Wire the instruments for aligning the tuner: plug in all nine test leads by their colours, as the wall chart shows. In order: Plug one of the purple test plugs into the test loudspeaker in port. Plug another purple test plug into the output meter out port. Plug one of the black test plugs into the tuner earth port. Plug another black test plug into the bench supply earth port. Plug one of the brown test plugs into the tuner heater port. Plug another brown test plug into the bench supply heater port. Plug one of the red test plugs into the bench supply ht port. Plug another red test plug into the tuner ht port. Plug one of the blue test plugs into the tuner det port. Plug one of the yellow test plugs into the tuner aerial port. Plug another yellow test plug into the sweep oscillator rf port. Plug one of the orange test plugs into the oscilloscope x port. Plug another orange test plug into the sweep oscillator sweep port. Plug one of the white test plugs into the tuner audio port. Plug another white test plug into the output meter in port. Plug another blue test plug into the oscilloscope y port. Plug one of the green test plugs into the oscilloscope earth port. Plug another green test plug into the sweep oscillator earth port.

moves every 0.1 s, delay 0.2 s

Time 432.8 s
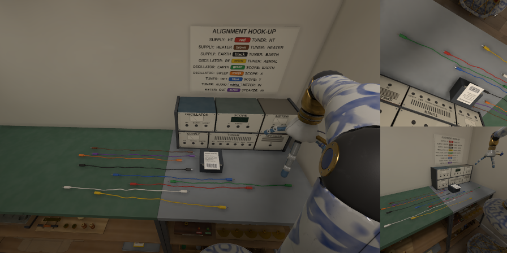C539 R585615350500600499401500511142t500393629i593554631m407554631e553539277 E501539

R457529527501510500500t500501501i501501498m499501498
R458529527501510501500t500503502i497499502m503499502
R458529527501510501500t500508505i490494507m510494507
R458529527501510500500t500499500i500499500m500499500
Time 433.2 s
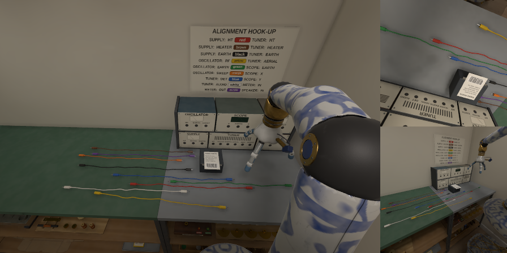C539 R567628362500600499404500527142t500397632i589552633m411552633e552541286 E501539

R457529527501510500500t500504503i493496504m507496504
R457529527501510501500t500498500i503502497m497502497
R458529527501510501500t500502502i500501499m500501499
R460528526501510500500
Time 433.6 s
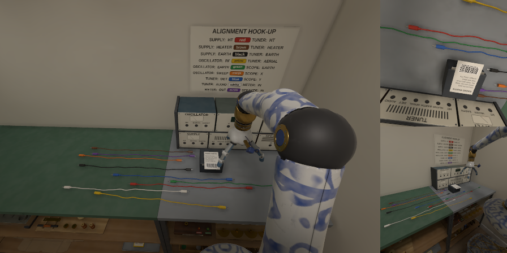C539 R548641374500600499409500541142t500401635i584548637m416548637e548547298 E501539

R466524522501508500500
R475517516501506501500
R485510509501504501500i500499500m500499500
R494504504
